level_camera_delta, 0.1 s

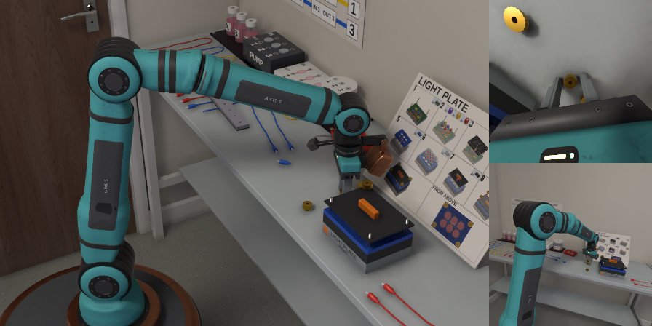R 232 1093 1489, -1 100 0, -6 0 100, 36. Base. Camera 1110, -1 56 83, 100 2 0

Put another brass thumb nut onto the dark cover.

R500500500500500499464 B500500500
